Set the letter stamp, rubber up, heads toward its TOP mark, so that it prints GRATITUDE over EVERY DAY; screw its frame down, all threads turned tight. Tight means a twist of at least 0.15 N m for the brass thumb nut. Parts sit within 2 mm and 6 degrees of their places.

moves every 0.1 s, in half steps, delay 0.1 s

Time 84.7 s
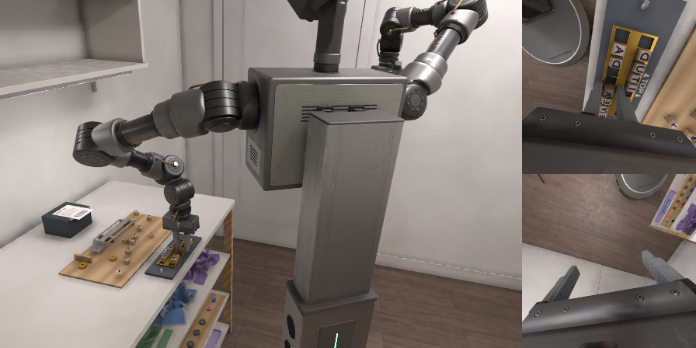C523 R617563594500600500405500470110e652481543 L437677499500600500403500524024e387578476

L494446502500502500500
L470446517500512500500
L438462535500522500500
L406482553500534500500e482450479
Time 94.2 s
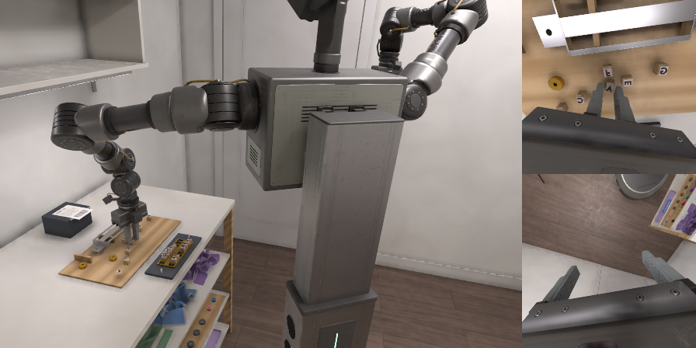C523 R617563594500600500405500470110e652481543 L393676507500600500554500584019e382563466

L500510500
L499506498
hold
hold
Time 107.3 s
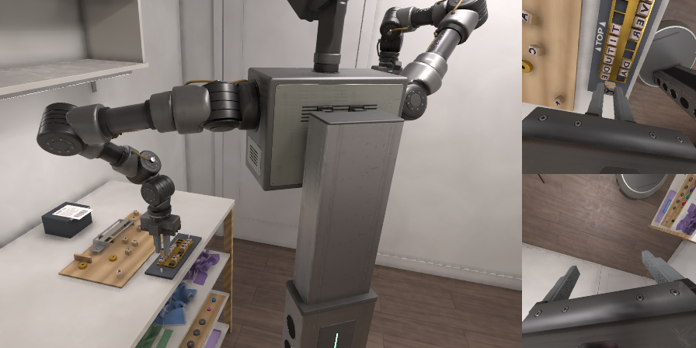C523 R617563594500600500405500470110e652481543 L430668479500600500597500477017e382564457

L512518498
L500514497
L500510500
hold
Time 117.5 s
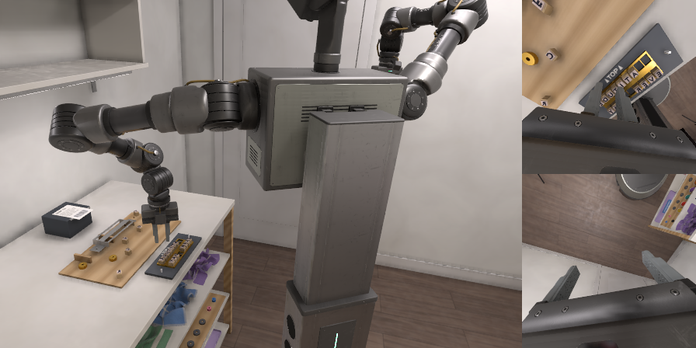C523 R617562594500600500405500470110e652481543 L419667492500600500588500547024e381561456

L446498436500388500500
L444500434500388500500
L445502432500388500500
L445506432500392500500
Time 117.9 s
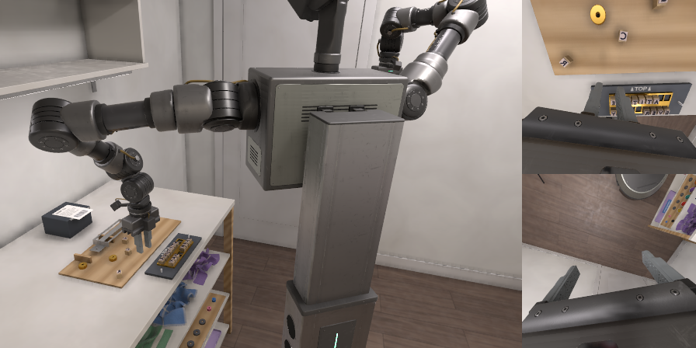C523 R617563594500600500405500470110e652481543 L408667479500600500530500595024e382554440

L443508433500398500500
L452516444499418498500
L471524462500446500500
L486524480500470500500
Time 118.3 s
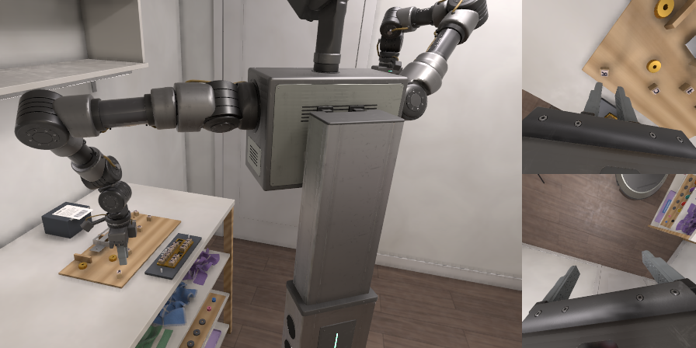C523 R617562594500600500405500470110e652481543 L398669467500600500467500594024e383549432

hold
hold
hold
L500500500
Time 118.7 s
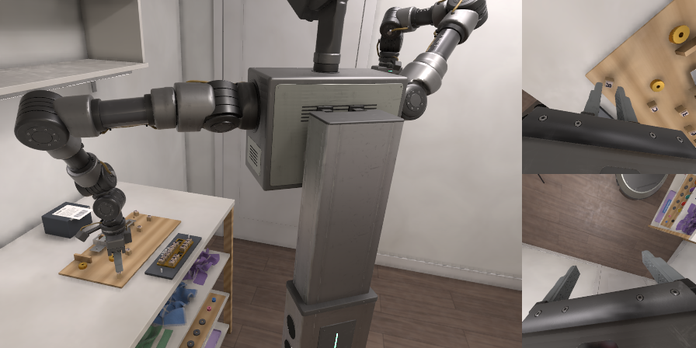C523 R617563594500600500405500470110e652481543 L397672465500600500459500591024e383550433

L500502500
L500514500
L503528500
L503530500
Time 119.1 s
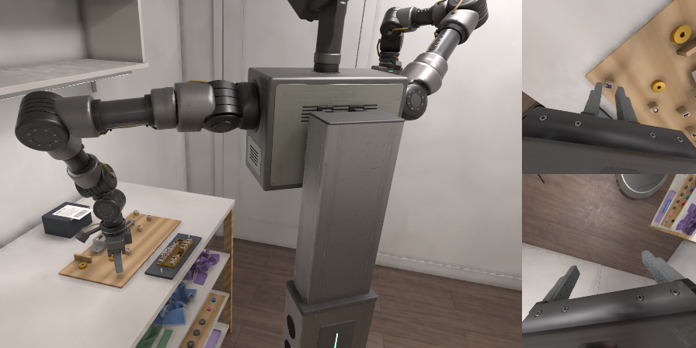C523 R617563594500600500405500470110e652481543 L397674465500600500459500591024e383552434

L502522499
L500512500
L500506500500500500489
L500502500
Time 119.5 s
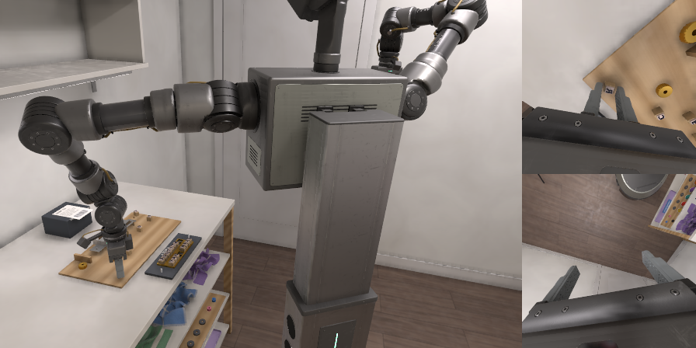C523 R617562594500600500405500470110e652481543 L397678465500600500459500591019e382554436

hold
hold
L500496500
L500472500
L503446503500498500500
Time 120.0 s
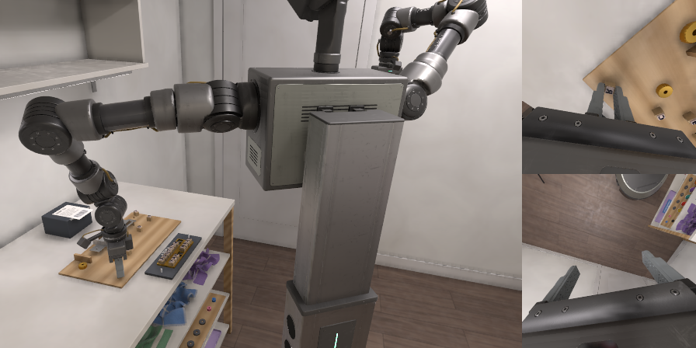C523 R617563594500600500405500470110e652481543 L397676465500600500459500591017e383553435

L519440526500486500500
L541454552500470500500
L564472585500452500500
L578488604499440498500
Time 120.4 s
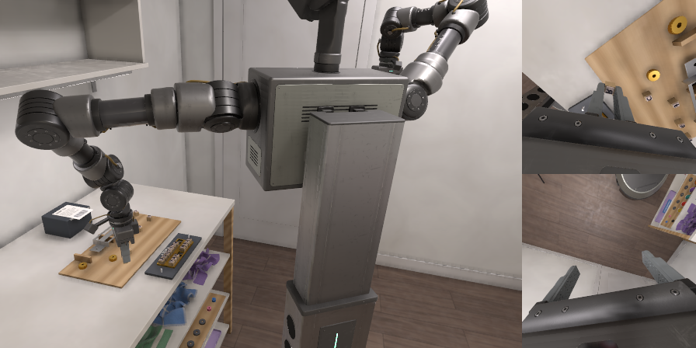C523 R617562594500600500405500470110e652481543 L404666474500600501443499582017e382552436

L584496615499432498500
L587500615498430501500e497568636
L587502612498432501500e509564647
L581506605500438500500e521554642
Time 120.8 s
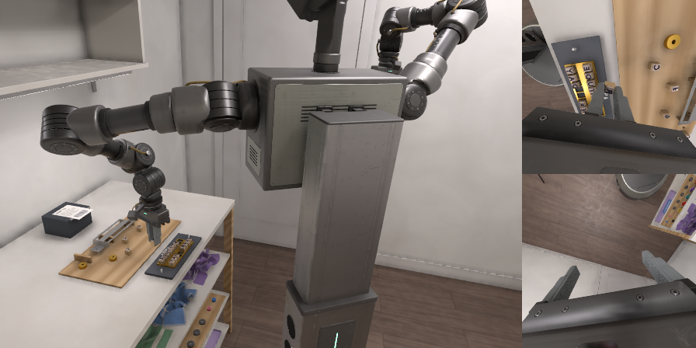C523 R617562594500600500405500470110e652481543 L421666497500600500412500548017e382565462

L564514582500452500500e525544613
L548520559500466500500e523534583
L523522530500482500500
L509518511
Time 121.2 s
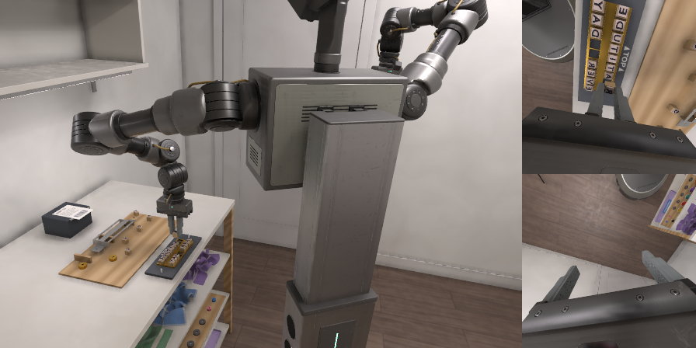C523 R617563594500600500405500470110e652481543 L431669510500600500403500524017e386572480

L500514500
L499508498
L499504498
hold
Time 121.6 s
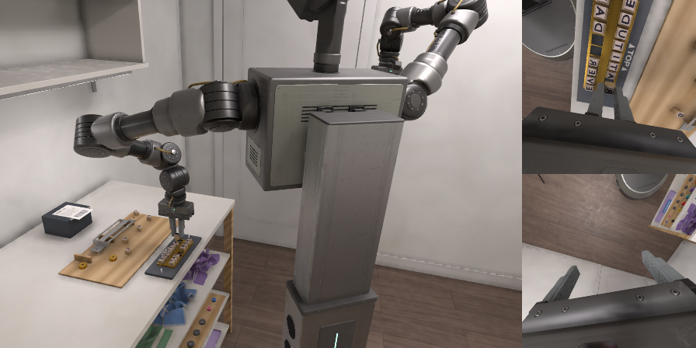C523 R617562594500600500405500470110e652481543 L431671510500600500403500524017e387573479

hold
hold
hold
L500508500
L501516502
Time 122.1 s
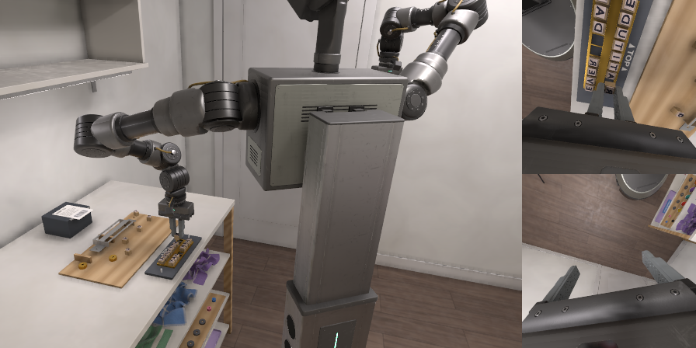C523 R617562594500600500405500470110e652481543 L431671510500600500403500524017e387573479

L503518500
L500516500
L500516500
L500514500
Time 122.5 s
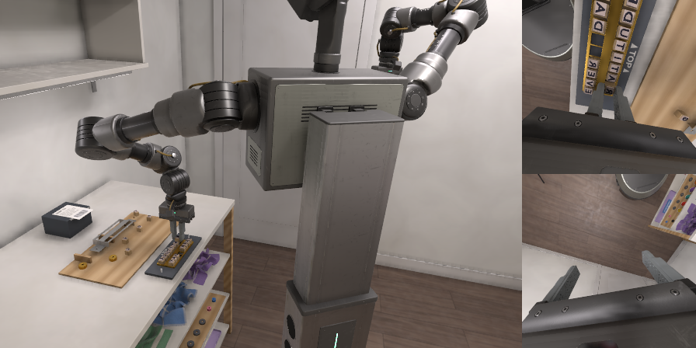C523 R617563594500600500405500470110e652481543 L431675510500600500403500524017e387575480

L500510500
L500506500
hold
hold
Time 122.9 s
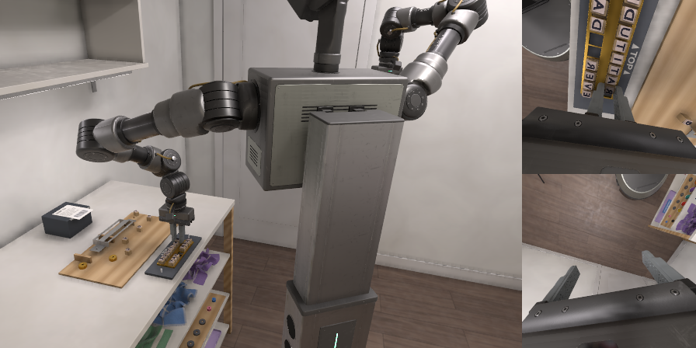C523 R617563594500600500405500470110e652481543 L432677510500600500403500524017e388576480

hold
L500500500500500500515
L500500500500500500507
hold
hold
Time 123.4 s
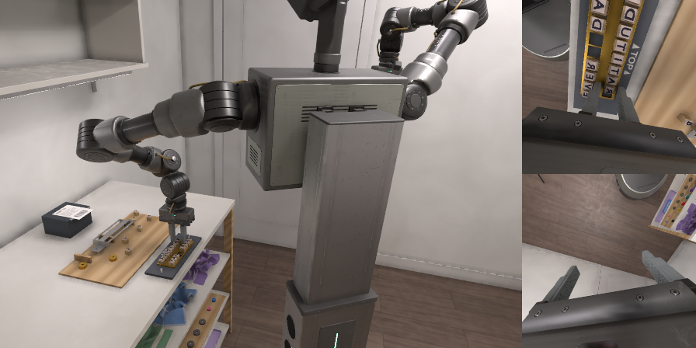C523 R617563594500600500405500470110e652481543 L431677510500600500403500524028e388576480

hold
hold
L500484500
L500456500
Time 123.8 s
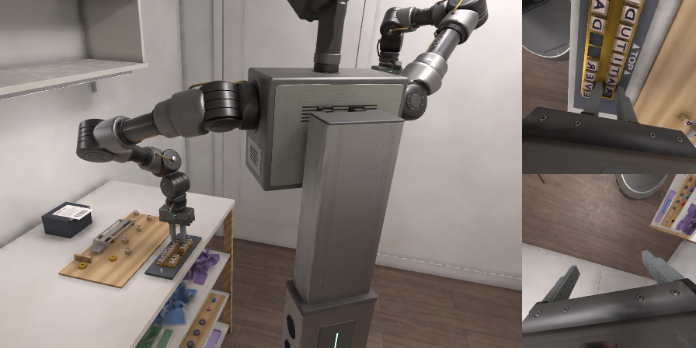C523 R617563594500600500405500470110e652481543 L432676510500600500403500524024e388576480

L485444507
L460456518500502500500
L431476533500506500500
L404488545500508500500
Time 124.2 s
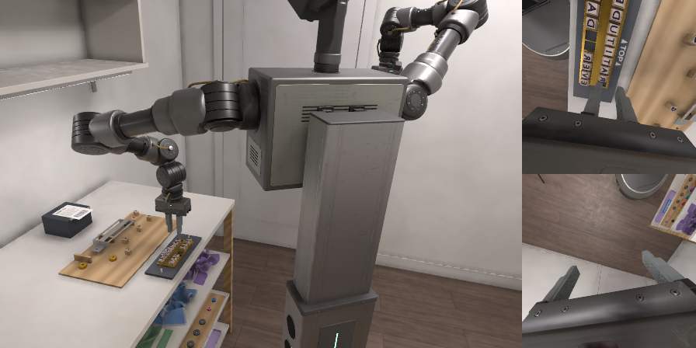C523 R617563594500600500405500470110e652481543 L425667514500600500403500525024e385569477

L389496552500510500500
L385500556500512500500e494474502
L393504554500510500500e499484514
L402508549500508500500
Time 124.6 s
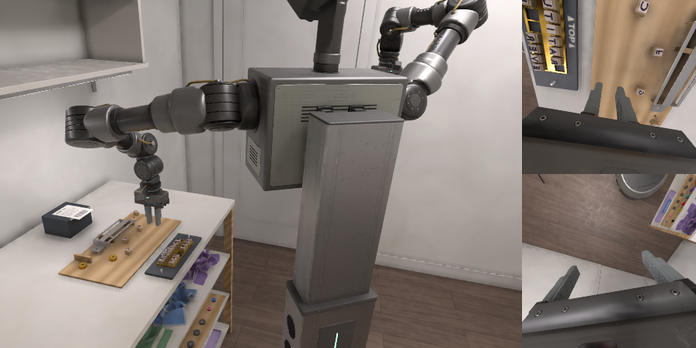C523 R617562594500600500405500470110e652481543 L403667524501600500405500532024e384565477

L424516538500506500500
L454524523501504502500
L479524510
L493514501
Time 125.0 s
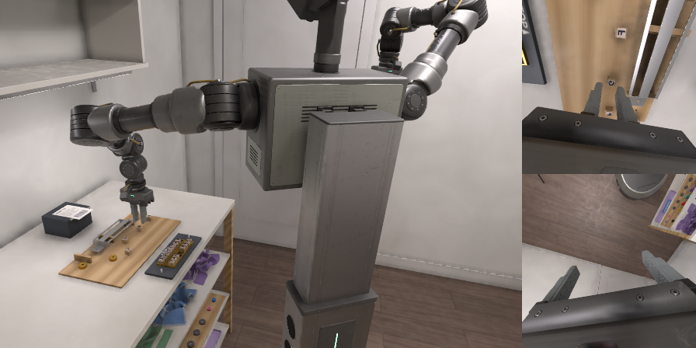C523 R617563594500600500405500470110e652481543 L392671530501600500406501535024e385567480

hold
hold
L500514500500498500500
L500528500500494500500
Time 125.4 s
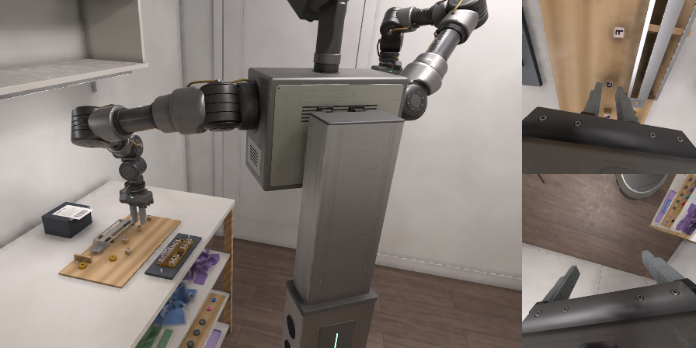C523 R617563594500600500405500470110e652481543 L391672530500600500406500535024e385567480

L500532500
L500522500
L500512500
L502506499500500500489
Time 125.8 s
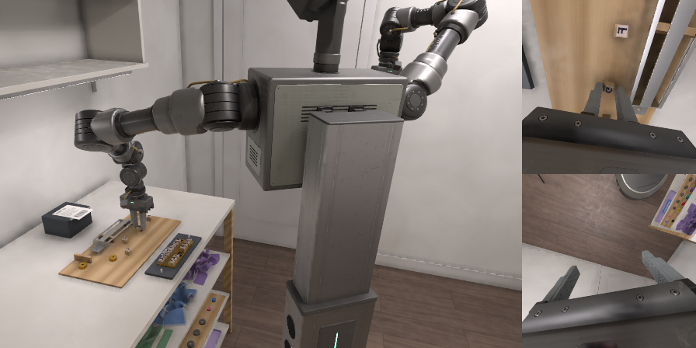C523 R617563594500600500405500470110e652481543 L391677530500600500405500533024e386570482

hold
hold
L500500500
L500496500
L500470500
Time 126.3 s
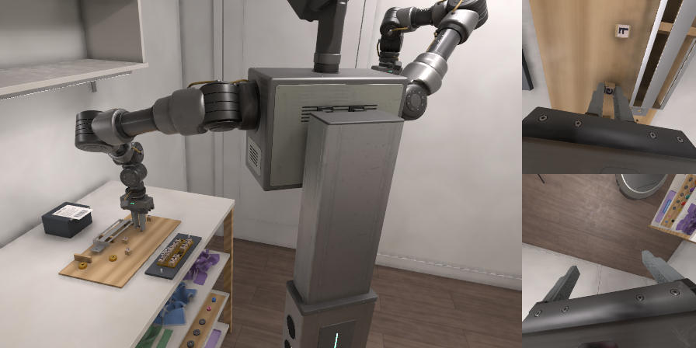C523 R617563594500600500405500470110e652481543 L392678530500600500405500533017e386570482

L506446498
L532440488500498500500
L565452474498496501500
L603472460497494500500e495490488
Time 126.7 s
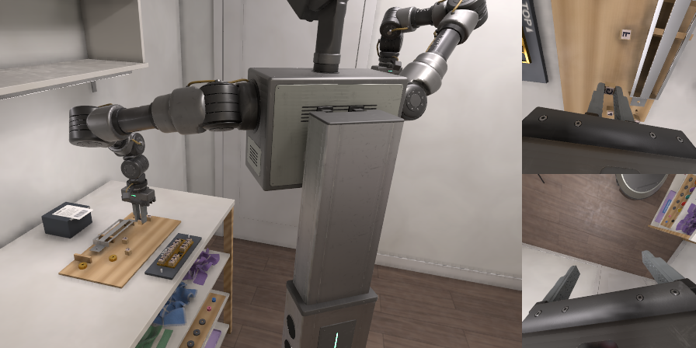C523 R617563594500600500405500470110e652481543 L398667528500600500405500531017e384566478

L625488452499492498500e500504497
L635498449499490498500e506518510
L629506451499490498500e514530525
L604514462e516532531
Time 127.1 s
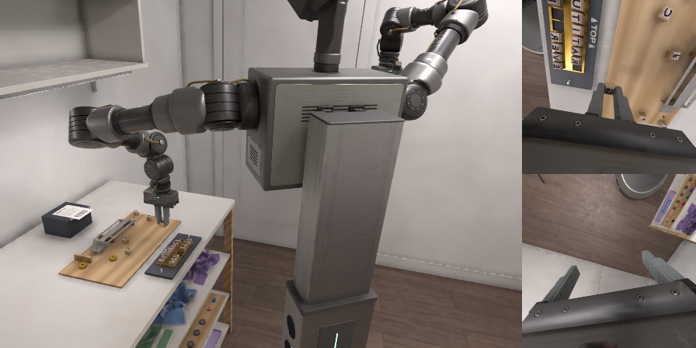C523 R617563594500600500405500470110e652481543 L423666518500600500403500525017e385568479

L576522472500496500500
L540522485
L513518494
L502514499
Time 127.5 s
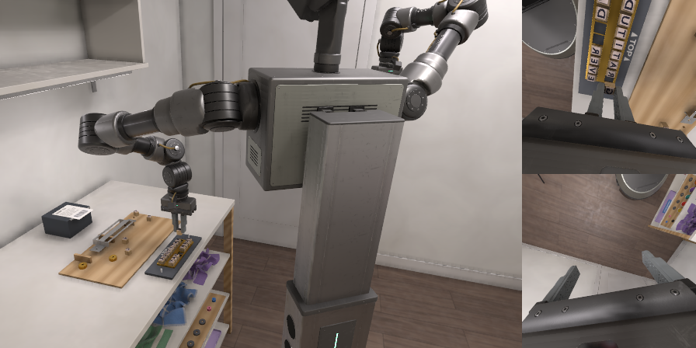C523 R617563594500600500405500470110e652481543 L433670514499600500403499523017e388573483

L499510498
hold
hold
hold
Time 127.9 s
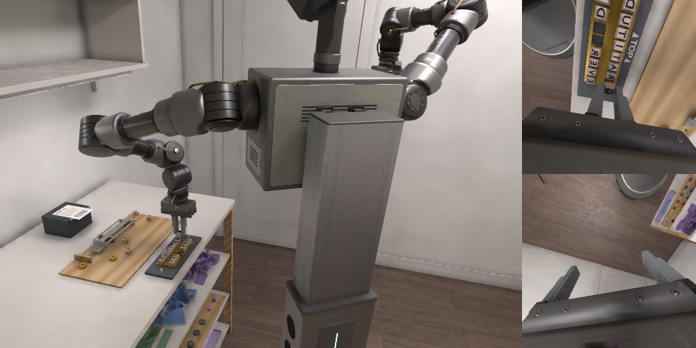C523 R617563594500600500405500470110e652481543 L432671514500600500403500524017e388574483

L500508500
L499518498
L499522498
L499518498
L498514501
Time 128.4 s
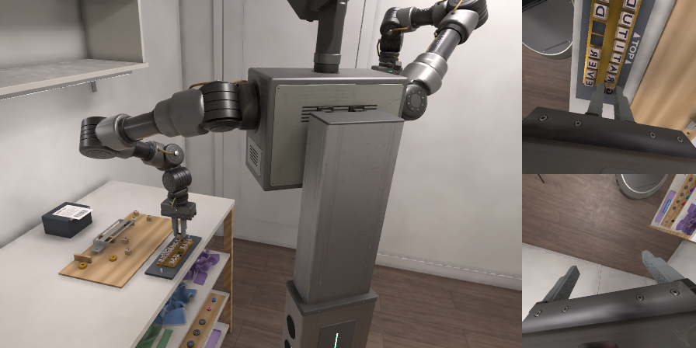C523 R617563594500600500405500470110e652481543 L432675514500600500403500524017e388576483

L500512500
L500510500
L500510500
L500510500
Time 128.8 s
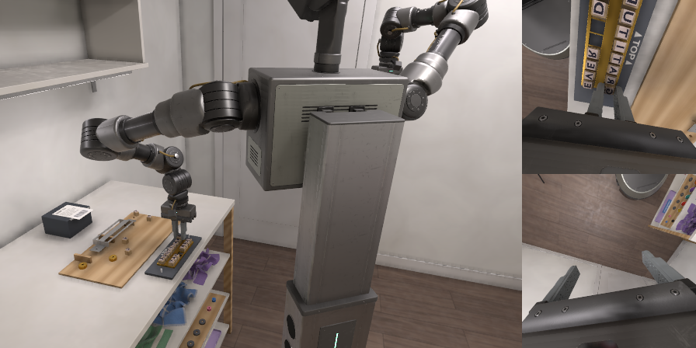C523 R618563594500600500405500470110e652481543 L432676514499600500403499524017e389577483

L500510500
hold
hold
hold
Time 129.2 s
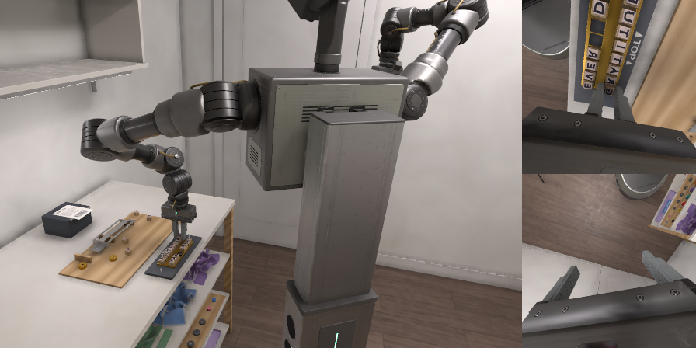C523 R617563594500600500405500470110e652481543 L432676514499600500403499524017e389577483

L500498500
L500490500
L500488500
L500492500
hold
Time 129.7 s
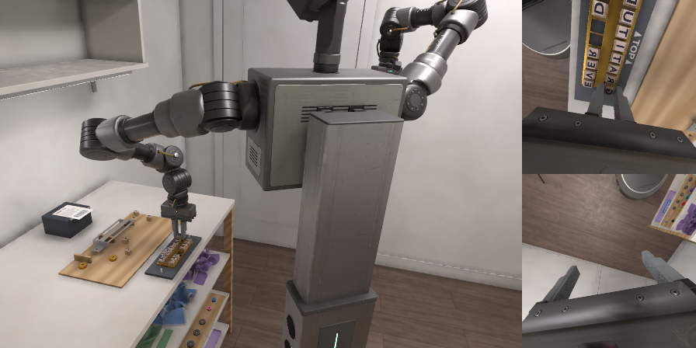C523 R617563594500600500405500470110e652481543 L432675514500600500403500524017e388576483

L500498500
hold
hold
L500504500
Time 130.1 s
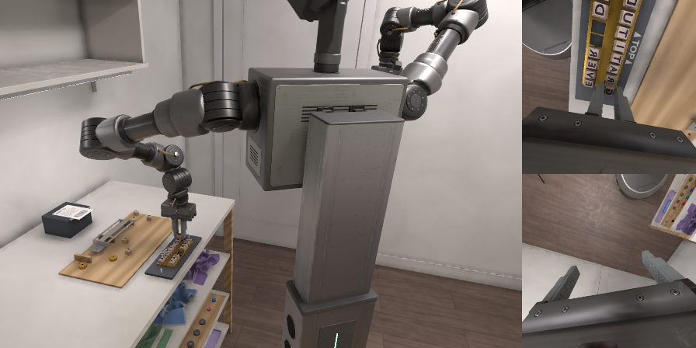C523 R617563594500600500405500470110e652481543 L432675514500600500403500524017e388576483

L501508502
L501512502
L500512500
L500510500
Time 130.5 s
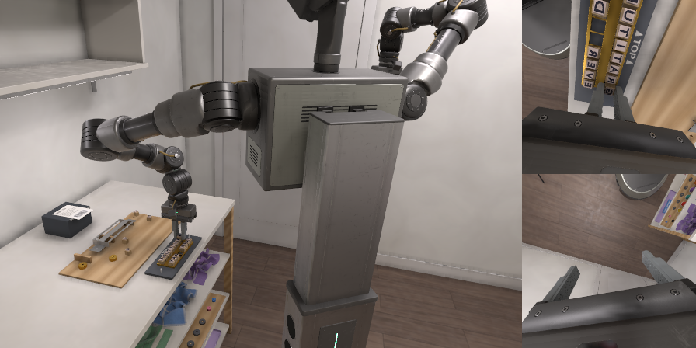C523 R617562594500600500405500470110e652481543 L432676514500600500403500524017e389577483

L502510499
hold
hold
L500508500
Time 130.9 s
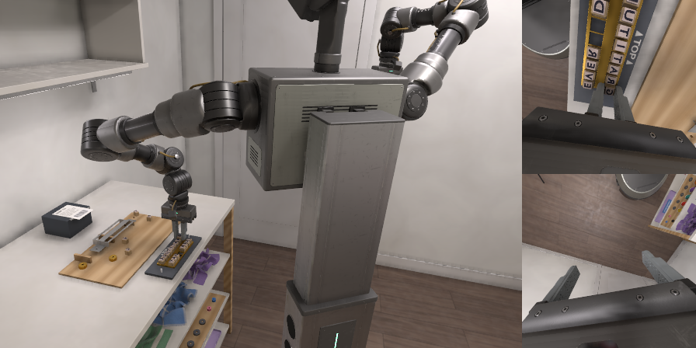C523 R617563594500600500405500470110e652481543 L432676514499600500403499524017e389577483

hold
hold
L500498500
L500488500
L500486500
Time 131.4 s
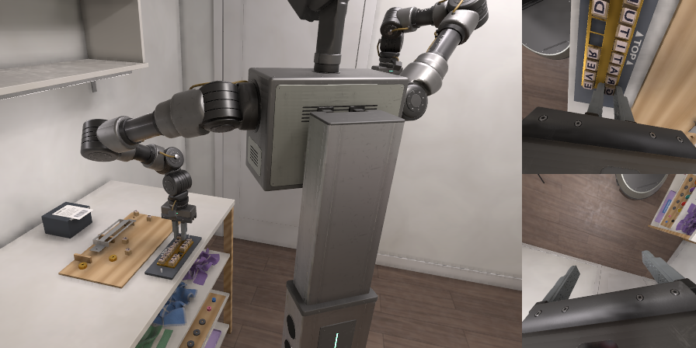C523 R617563594500600500405500470110e652481543 L432676514500600500403500524017e389577483

hold
hold
hold
hold
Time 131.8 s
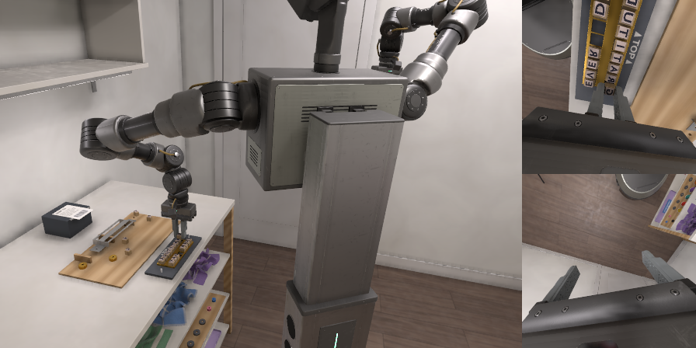C523 R617562594500600500405500470110e652481543 L432675514500600500403500524017e388576483

hold
L500504500
L500508500
L502510499
L500510500
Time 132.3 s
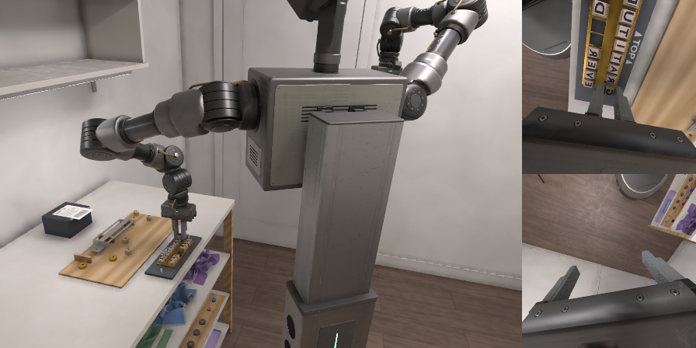C523 R617562594500600500405500470110e652481543 L432676514500600500403500523017e389577483

L499510498
L500508500
hold
hold
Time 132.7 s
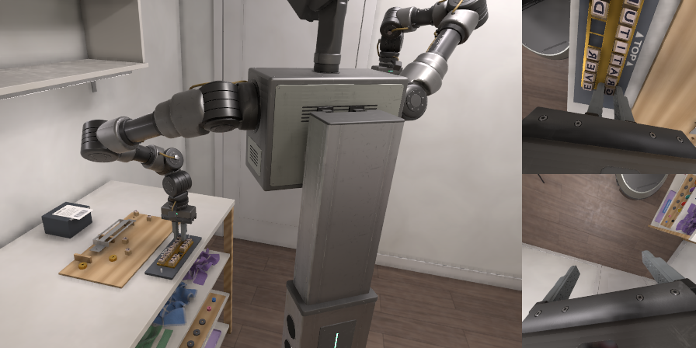C523 R617563594500600500405500470110e652481543 L432677514500600500403500524017e389578483

hold
L500500500500500500514
L500500500500500500507
hold
hold
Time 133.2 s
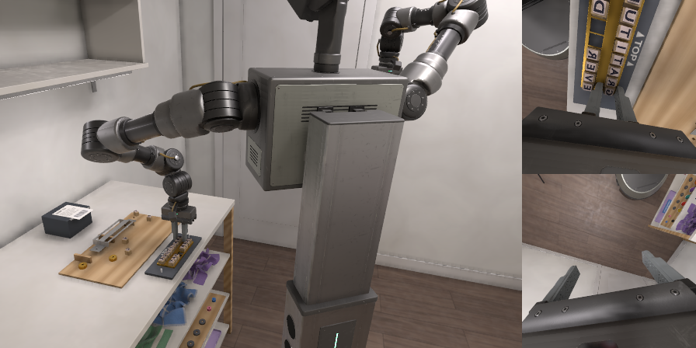C523 R617563594500600500405500470110e652481543 L432678514500600500403500524027e389578483

L500500500
hold
L500494500
L500470500
L495446504
